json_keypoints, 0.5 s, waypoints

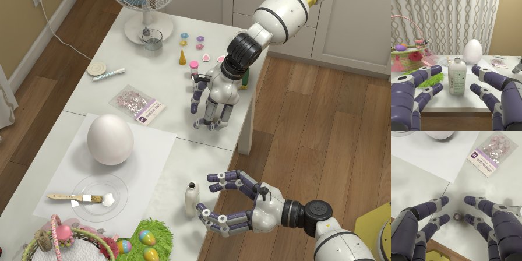R 946 -26 61, 38 14 -91, 34 -94 0, 42, tips 29 -34 235, 29 34 234, -29 34 234, -29 -34 234. L 864 329 106, 98 -13 -13, -13 -99 0, 82, tips 29 54 235, 29 -54 235, -29 -54 235, -29 54 235. Camera 700 1245 1670, 13 -59 -79, -98 -18 -3
{"right": {"points": [900.0, -42.8, 170.9, 935.3, 2.8, 61.3, 956.2, -55.5, 61.2], "thumb": [29.5, -33.9, 234.6], "index": [29.5, 33.7, 234.4], "middle": [-29.5, 33.7, 234.4], "ring": [-29.5, -33.8, 234.4]}, "left": {"points": [745.9, 344.6, 122.5, 857.0, 278.1, 106.5, 870.5, 379.7, 106.2], "thumb": [29.5, 53.8, 234.6], "index": [29.5, -54.2, 234.8], "middle": [-29.5, -54.4, 234.8], "ring": [-29.5, 54.2, 234.9]}}

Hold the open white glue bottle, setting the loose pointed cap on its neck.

{"right": {"points": [899.3, -44.0, 144.2, 934.8, 1.8, 34.7, 955.6, -56.3, 34.5], "thumb": [29.5, -34.4, 234.6], "index": [29.5, 33.4, 234.5], "middle": [-29.5, 33.5, 234.5], "ring": [-29.5, -33.5, 234.5]}, "left": {"points": [795.2, 335.5, 101.1, 906.6, 270.4, 84.5, 919.5, 369.8, 84.4], "thumb": [29.5, 52.9, 234.6], "index": [29.5, -53.2, 234.8], "middle": [-29.5, -53.4, 234.8], "ring": [-29.5, 53.2, 234.9]}}
